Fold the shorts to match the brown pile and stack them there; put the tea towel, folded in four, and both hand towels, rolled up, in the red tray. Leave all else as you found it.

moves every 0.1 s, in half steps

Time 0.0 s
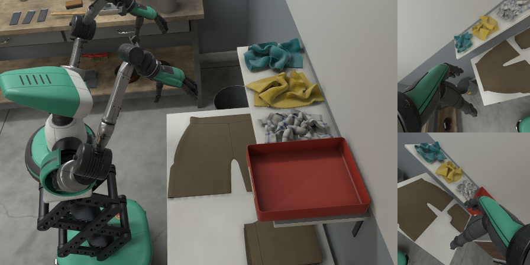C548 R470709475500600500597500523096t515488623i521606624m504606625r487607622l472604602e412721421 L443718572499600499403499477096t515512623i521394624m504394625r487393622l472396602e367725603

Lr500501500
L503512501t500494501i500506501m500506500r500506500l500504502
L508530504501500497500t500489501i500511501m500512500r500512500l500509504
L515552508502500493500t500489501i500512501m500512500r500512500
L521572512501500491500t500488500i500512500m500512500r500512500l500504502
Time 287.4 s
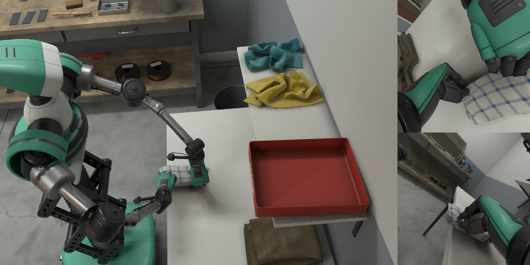C548 R444854493501588547501453588000t513537625i523549625m501550627r487547622l472549609e416768397 L478855495495588547488453588000t516462624i519448626m504448626r487453621l472451610e424763539

hold
hold
hold
hold
hold
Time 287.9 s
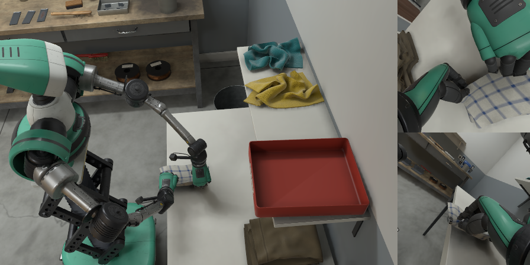C548 R446855493501588547501453588000t513537625i523549625m501550627r487547622l472549609e417768397 L479855495494588546489453588000t516462624i519448626m504448626r487453621l472451610e424763539

hold
hold
hold
hold
R497502497 L497500497
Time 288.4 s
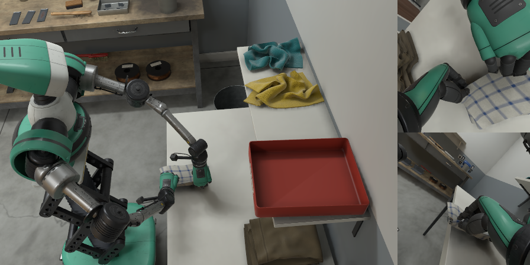C548 R446855494500588547501453588000t513537625i523549625m501550627r487547622l472549609e417768397 L480856496494588547489453588000t516462624i519448626m504448626r487453621l472451610e425763539

R500506494 L500506494
R501512489 L502512489
R501516485 L502516487
R499516485 L499516485e483526470
R499514485 L499514485e483526468
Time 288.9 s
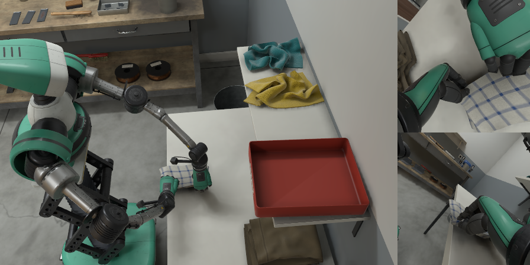C548 R447858491500588547501453588000t513537625i523549625m501550627r487547622l472549609e416769397 L480859493494588546489453588000t516462624i519448626m504448626r487453621l472451610e422767533

R499512490 L499512490
R499508492 L499508492
R501502496 L501504496
L499502498
R500500500
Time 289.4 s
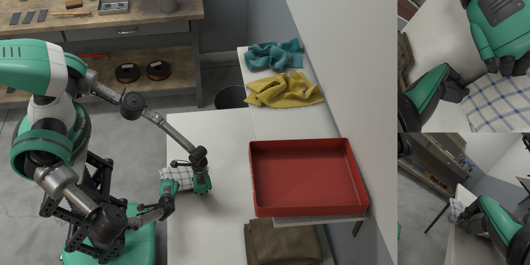C548 R447860489500588547501453588000t513537625i523549625m501550627r487547622l472549609e415770397 L480861491494588546489453588000t516462624i519448626m504448626r487453621l472451610e420770529

hold
hold
hold
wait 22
R496500501 L496500501
R494500500 L494500500
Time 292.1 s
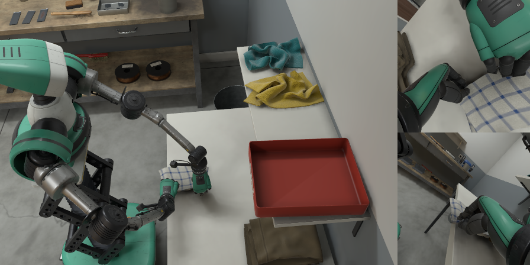C548 R446860489500588547501453588000t513537625i523549625m501550627r487547622l472549609e415770397 L480861491494588547489453588000t516462624i519448626m504448626r487453621l472451610e420770530

R489500499 L492500501e505504520
R487498500 L489498499e503506522
R487498500 L489498499e503504522
R491500499 L492498501e503502516
Le501502508
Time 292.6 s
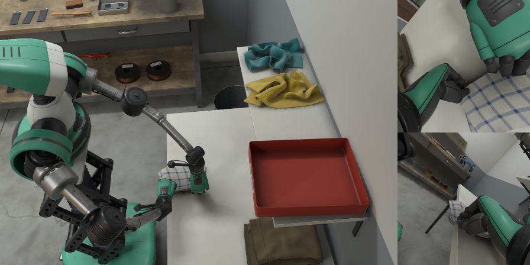C548 R444860489500588547501453588000t513537625i523549625m501550627r487547622l472549609e414770395 L477861491494588547489453588000t516462624i519448626m504448626r487453621l472451610e421771535

hold
R498500501
hold
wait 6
R498500501e492508494
Re482518489
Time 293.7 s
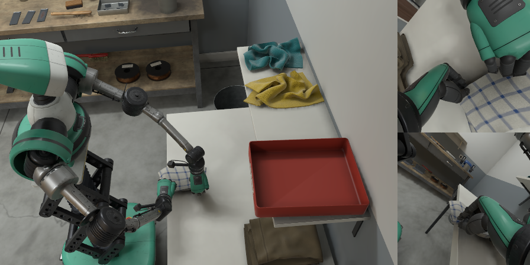C548 R443860489500588547501453588000t513537625i523549625m501550627r487547622l472549609e414771395 L477861491494588546489453588000t516462624i519448626m504448626r487453621l472451610e421771535

R497500499e473526488
Re471526489
Re470528491
Re468530494
R498500501e468530494
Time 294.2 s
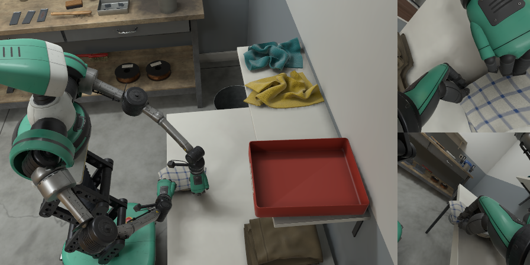C548 R444860489501588547501453588000t513537625i523549625m501550627r487547622l472549609e406778393 L477861491494588547489453588000t516462624i519448626m504448626r487453621l472451610e421771535

Re467530496
Re466532499 L500500500
Re465532501
Re468532505
R497500499t504521491i497492496m503495496r500504500l499505500 L500498500t501483493i501511495m501502497r500495501l499495500
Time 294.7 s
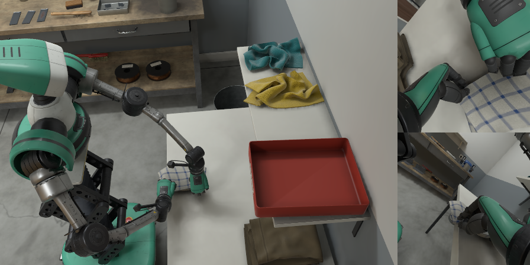C548 R443860489501588547501453588000t513537625i523549625m501550627r487547622l472549609e397786392 L477861491494588547489453588000t516462624i519447626m504448626r487453621l472451610e421771535

Rt502503497i498507500m502508498r499512501l498514501 L502498499t500500498i502494500m500491499r500489501l499486501
R499498498t502489500i499516501m501515499r499521500l500520500 L502498499t499512501i502486500m500488500r499480501l500480500
Rt502486500i499517500m501517498r500520501 L499498498t498516502i501485500m500487500r500484500l501484500e497506499
R499496498t501485501i498516499m501514499r501510499l501508499 L499496498i500487499m500489500r501492499e496508499
Rt500494500i499507499m501506500r501504499l501504499 Lt499506500i500495499m500494500r501495499l501496499e496508499
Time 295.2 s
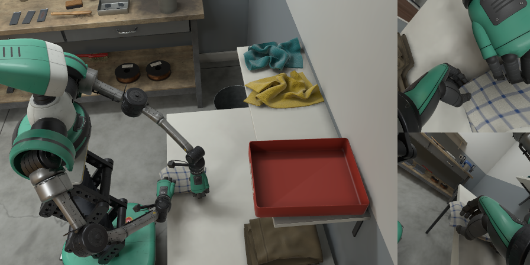C548 R443860488500588547501453588030t515524624i521569625m504569625r487569622l472569609e396786392 L477860490494588547489453588029t515475625i521431626m504432625r488434622l472430610e420772535

L499498498
R501498497t500501500 L499498496
R501496491m500499500l500501500 L501496489496500499500
R503496484i500499500 L501494483491500499500
R501492477 L501488478487500500500
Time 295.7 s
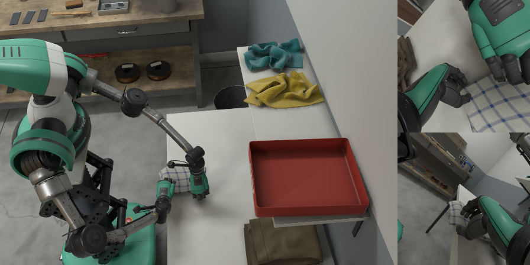C548 R444859486501588547501453588030t515524624i521569625m504569625r488570621l473571609e396786391 L477860487495590543489457590030t515476624i521431625m504431625r488430621l473429609e420772535

R500488470 L501482477485498499500
R502482470500502500500 L501472483482496498500
R503476472500506500500 L502462493480496496500
R506464473500512500500 L504446507478492497500
R508456474500518500500 L503432516475490496500
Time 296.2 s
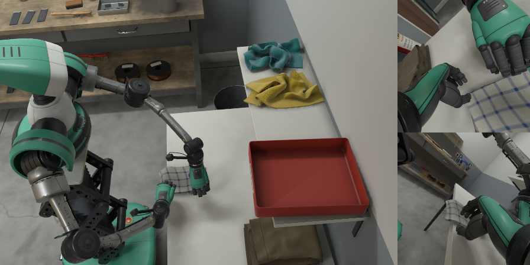C548 R445852478504588547507453588029t515524624i521569625m504569625r488570621l473571609e393780385 L478849484496597526483474595030t515476624i521431625m504431625r488430621l473429609e422770548

R508458480500520500500 L503432522475488496500
R509466489500522500500 L506438525478486497500
R511478496502524499500 L506454536482480498500
R511488502503528497500 L507466551486474496500
R511494509503530497500 L506474574487470494500
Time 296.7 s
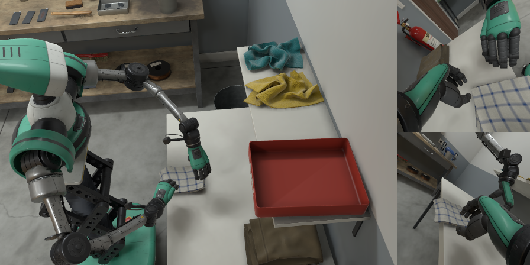C548 R448846476515588546527452583029t515524624i521569625m504569625r488570621l473571609e388775379 L479836494498600508465492593030t515476624i521431625m504431625r488430621l473429609e420767570

R511496513503532497500 L505476591487470494500
R512496517504532499500 L506480604488470496500
R511496520504530499500 L506482610490470495500
R511496521505530496500 L506484610490470495500
R511498521505530496500 L506484606488472496500
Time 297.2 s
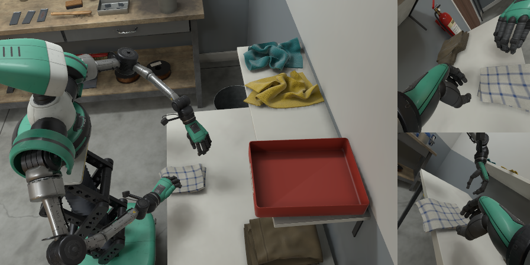C548 R452845480529586543549448570029t515524624i521569625m504569625r488570621l473571609e383780380 L481831522503600498440504580030t515476624i521431625m504431625r488430621l473429609e407765595

R511500521503532497500 L505488595490472495500
R511500521503530495500e478540522 L506488580491472492500e441516543
R509500520504526492500e475540525 L505490564492476494500e436556524
R506502519504524492500e474540528 L504492556494478496500e438574504
R508502518504522494500e471540533 L503494552497478497500e441572495
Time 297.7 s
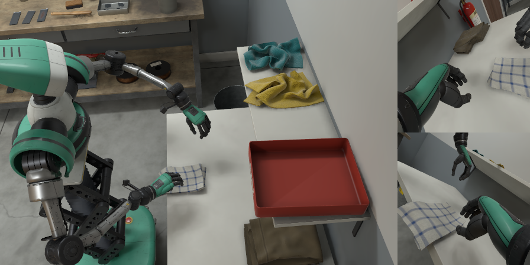C548 R455845485542583537561444556029t515524624i521569625m504569625r488570621l473571609e377790386 L482828539510599492425513565030t515476624i521431625m504431625r488430621l473429609e390773604

R510506522504524492500e466548543 L502494556498476494500e440572486
R509508527504528492500 L503494564497474492500e439574476
R508510531504532492500 L503494566496472493500e443570469
R510512535505532490500 L505494564496470493500e449564462
R510514537505532490500 L503496558496470493500e457560455
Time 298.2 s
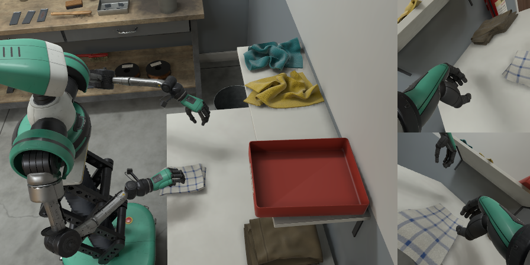C548 R459848493557578526570437534029t515525624i521569625m504569625r488570621l473571609e367804401 L483825557519598492412521542030t515476624i521431625m504431625r488430621l473429609e375791598

R510514535504530492500 L503496552496472493500e465554453
R508510529504524492500 L503498541496478495500e475540458
R506508523503518495500 L503500527499484496500e485528467
R504504513501510497500 L502500512e493514479
R501500504 Le499506492
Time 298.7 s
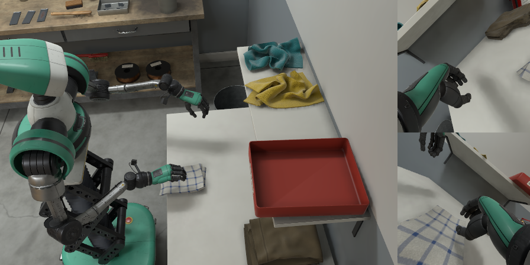C548 R461850498564575518572433520029t515525624i521569625m504569625r488570621l473571609e364811416 L484824565525597492407526528030t515476624i521431625m504431625r488430621l473429609e369801589

L501498497500498500500
hold
L499498498500500500500
L500500500 B499500500
B491502500
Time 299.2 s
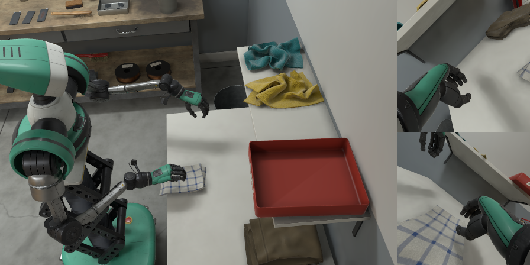C548 R460850498564575518572433520029t515525624i521569625m504569625r488570621l473571609e363811416 L484825565525597493407526527030t515476624i521431625m504431625r488430621l473429609e369801588

B477505499
R494496502499500498500 B463508499
B453509499
R488494502 B447511499
B447511498
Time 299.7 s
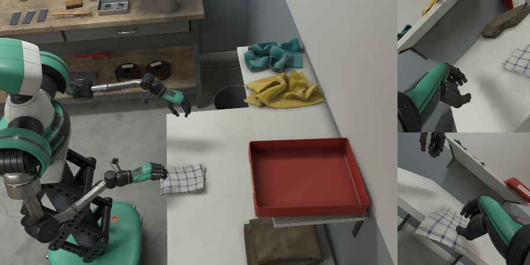C548 R436849501565574518571433520029t515525624i521569625m504569625r488570621l473571609e343811419 L460824568525597493407526528030t515476624i521431625m504431625r488430621l473429609e349801591

B454510498
B465507499
B479504500
hold
hold
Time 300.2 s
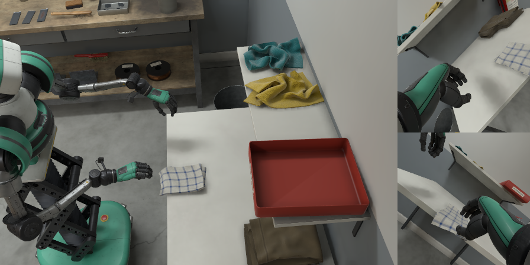C548 R424849503565574517571433519029t515525624i521569625m504569625r488570621l473571609e327811421 L447824569525597492408526528030t515476624i521431625m504431625r488430621l473429609e333801593

hold
hold
hold
hold
hold
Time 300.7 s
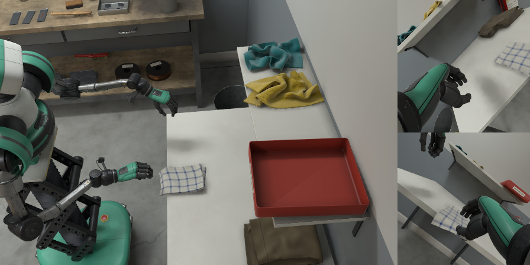C548 R424850503565574517572433520029t515525624i521569625m504569625r488570621l473571609e327811421 L448824569525597492408526528030t515476624i521431625m504431625r488430621l473429609e333801593

hold
R502510499501502496500t500497500i500503500m500503500r500503500l500503500
R502520499503504490500t500492500i500509500m500508500r500508500l500508500
R500530500503506484500m500508500
R502538499504508480500l500505500
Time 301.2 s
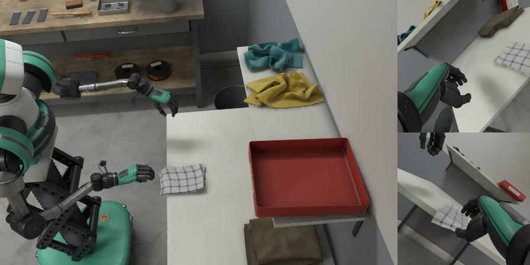C548 R425853502570570516568428516042t515519624i521576625m504575625r488576621l473578609e327811424 L448824569525597492407526528030t515476624i521431625m504431625r488430621l473429609e333801593

R502544499505508477500l500502500
R503544501505508477500
R503544501505508477500
R504542499503508478500
R502534499502508482500
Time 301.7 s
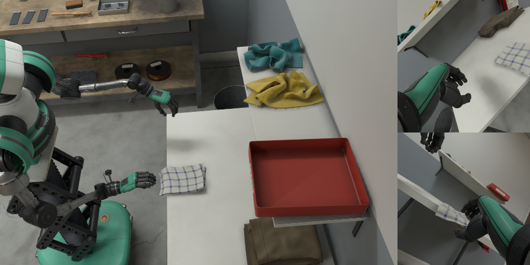C548 R426865502585550513550414508046t515517624i521578625m504577625r488578621l473580609e335813434 L448824569525597493407526528030t515476624i521431625m504431625r488430621l473429609e333801593

R502524499502506489500
R502514499
hold
R500500500500500500500
hold
hold
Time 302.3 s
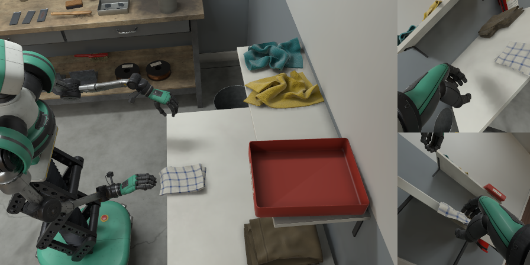C548 R426868502588547512547412506046t515517624i521578625m504577625r488578621l473580609e338813440 L448824569525597493407526528030t515476624i521431625m504431625r488430621l473429609e333801593

R508500499
R517502501500502500500
R528502503500504500500
R535502505500504500500
R541500503500504500500
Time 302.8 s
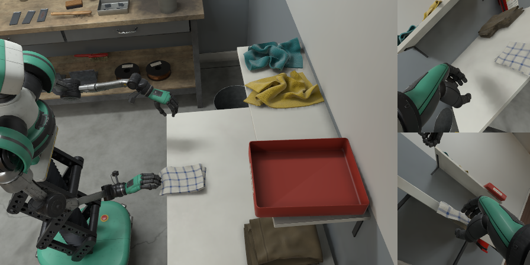C548 R433868503588547509546412505046t515517624i521578625m504577625r488578621l473580609e342812444 L448824569525597493407526528030t515476624i521431625m504431625r488430621l473429609e333801593

R541500503
R539500504
R537500502
R530498502
R523500501
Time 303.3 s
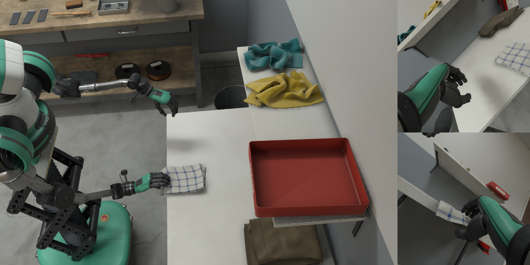C548 R442868503588547509546412504046t515517624i521578625m504577625r488578621l473580609e349810451 L448824569525597493407526528030t515476624i521431625m504431625r488430621l473429609e333801593

hold
R503500501
R500498500
hold
hold
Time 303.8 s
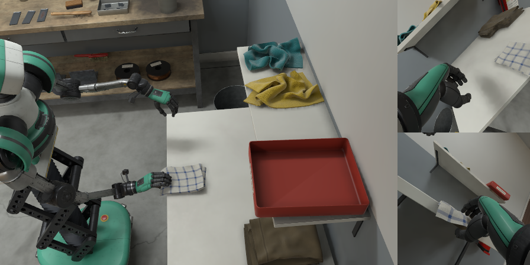C548 R444868504588547509547412504046t515517624i521578625m504577625r488578621l473580609e350809452 L448824569525597492407526528030t515476624i521431625m504431625r488430621l473429609e333801593

R497498499t500503500i500498500m500497500r500497500l500497500
Rt500505500i500496500m500495500r500495500l500494500
R496496499m500495500
R496494501t500504500i500496500m500495500r500495500l500495500
R496496499t500503500i500496500m500495500r500495500l500495500
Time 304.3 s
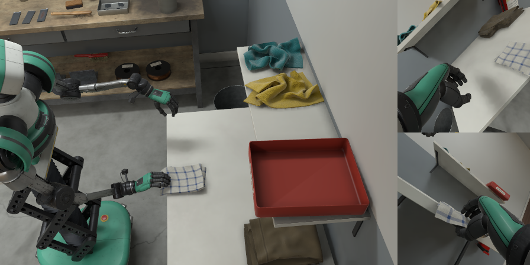C548 R443867504588547509547412504035t515522624i521573625m504571625r488572621l473573609e349810451 L448824569525597492407526528030t515476624i521431625m504431625r488430621l473429609e333801593

R496496499t500503500i500496500m500495500r500495500l500495500
R496496499t500503500i500496500m500495500r500495500l500495500
R497494499t500503500i500496500m500495500r500495500l500495500
R497494499t500503500i500496500m500495500r500495500l500495500
R496496499t499504500i500496500m500495500r500495500l500495500
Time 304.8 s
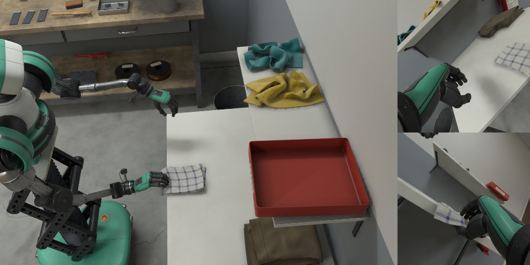C548 R442866503588547509547412504024t516526624i521567625m504563625r488564621l473565609e348810448 L448824569525597492407526528030t515476624i521431625m504431625r488430621l473429609e333801593

R496496501i500496500m500495500r500495500l500495500
R496496501t500504500i500496500m500495500r500495500l500495500
R496494499t500504500i500496500m500495500r500495500l500495500
R496494499t500504500i500496500m500495500r500495500l500495500
Rt500504500i500496500m500495500r500495500l500495500
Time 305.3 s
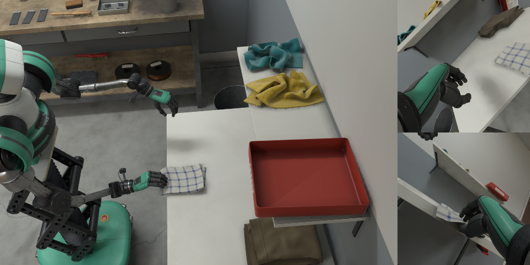C548 R441865504588547509547412504012t515532624i521561625m504556626r488556622l473557609e347811447 L448824569525597492407526528030t515476624i521431625m504431625r488430621l473429609e333801593

Rt500504500i500496500m500494500r500495500l500495500
Rt500505500i500496500m500494499r500495500l500495500
Rt500505500i500496500m500494499r500495500l500495500
Rt500506500i500496500m500495499r500495500l500495500
Rt500507500i500495500m500498499r500496500
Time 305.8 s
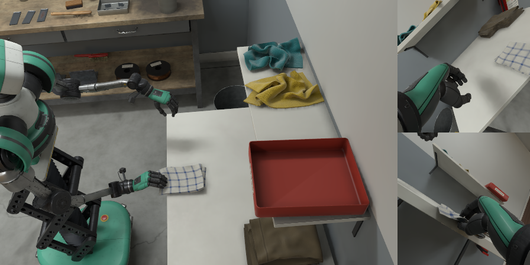C548 R441865504588547509546412504004t515535625i521555625m504553627r487549622l472550609e347811447 L448824569525597492408526528030t515476624i521431625m504431625r488430621l473429609e333801593

Rt500508499i500495500
Rt500504499i500494499
Ri500492498
Rt501509497i500495498m501496498
Rt501518495i499493497m501494497
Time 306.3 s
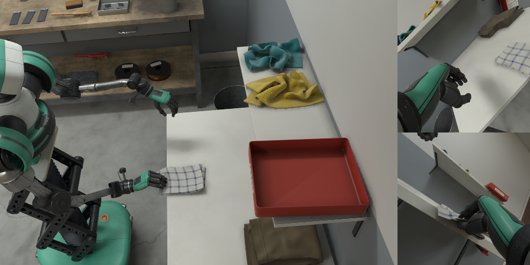C548 R441865504588547509546411504003t515535626i522553626m504553626r487549622l473549609e347811447 L448824569525597492408526528030t515476624i521431625m504431625r488430621l473429609e333801593

Rt502525491i498489495m501493496
Rt502526490i498487495m500492496
Rr501495498
hold
hold
R502496499499502504500
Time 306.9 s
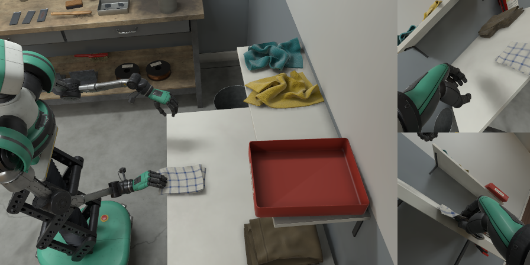C548 R441864504588546509546411505001t514538625i520554626m503553626r487548622l473549609e347811446 L448824569525597492408526528030t515476624i521431625m504431625r488430621l473429609e333801593

R504486499499502509500
R508474497499500515500
R511460496499500517500
R516448497499502517500e468506473
R520444495498502520500
